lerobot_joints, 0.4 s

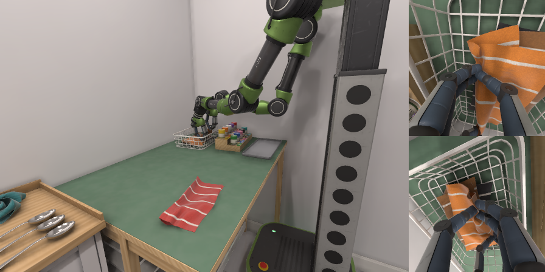R joints -3 9 98 -9 -61 -165, 614 -211 859, 12 1 -99, -98 17 -12, 0, tips 0 -8 146, 12 5 147, -12 4 147. L joints -29 29 64 -11 -65 -146, 600 -77 814, -18 -10 -98, 98 0 -19, 0, tips 0 5 146, 12 0 146, -12 -5 148. Torso joints 632. Base. Camera -1 914 1127, 49 -83 -25, -86 -50 -4
{"right_j1.pos": -2.9, "right_j2.pos": 9.2, "right_j3.pos": 97.7, "right_j4.pos": -9.5, "right_j5.pos": -60.8, "right_j6.pos": -165.4, "right_grip.pos": 0, "right_thumb_x.pos": 0.0, "right_thumb_y.pos": -7.6, "right_thumb_z.pos": 145.5, "right_index_x.pos": 11.5, "right_index_y.pos": 4.9, "right_index_z.pos": 146.6, "right_middle_x.pos": -11.5, "right_middle_y.pos": 3.8, "right_middle_z.pos": 147.3, "left_j1.pos": -29.4, "left_j2.pos": 29.4, "left_j3.pos": 63.7, "left_j4.pos": -11.1, "left_j5.pos": -65.3, "left_j6.pos": -146.0, "left_grip.pos": 0, "left_thumb_x.pos": 0.0, "left_thumb_y.pos": 5.1, "left_thumb_z.pos": 145.8, "left_index_x.pos": 11.5, "left_index_y.pos": 0.0, "left_index_z.pos": 146.1, "left_middle_x.pos": -11.5, "left_middle_y.pos": -5.1, "left_middle_z.pos": 147.8, "t1.pos": 631.7, "forward.pos": 0.0, "left.pos": 0.0, "turn_left.pos": 0.0}

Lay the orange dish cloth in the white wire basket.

{"right_j1.pos": -2.9, "right_j2.pos": 9.2, "right_j3.pos": 97.8, "right_j4.pos": -9.5, "right_j5.pos": -60.8, "right_j6.pos": -165.4, "right_grip.pos": 0, "right_thumb_x.pos": 0.0, "right_thumb_y.pos": 10.6, "right_thumb_z.pos": 136.2, "right_index_x.pos": 11.5, "right_index_y.pos": -9.0, "right_index_z.pos": 139.7, "right_middle_x.pos": -11.5, "right_middle_y.pos": -12.2, "right_middle_z.pos": 139.4, "left_j1.pos": -29.2, "left_j2.pos": 29.7, "left_j3.pos": 64.9, "left_j4.pos": -10.9, "left_j5.pos": -66.7, "left_j6.pos": -146.5, "left_grip.pos": 0, "left_thumb_x.pos": 0.0, "left_thumb_y.pos": -13.3, "left_thumb_z.pos": 135.9, "left_index_x.pos": 11.5, "left_index_y.pos": 13.0, "left_index_z.pos": 139.4, "left_middle_x.pos": -11.5, "left_middle_y.pos": 12.3, "left_middle_z.pos": 139.4, "t1.pos": 631.7, "forward.pos": 0.0, "left.pos": 0.1, "turn_left.pos": 0.0}
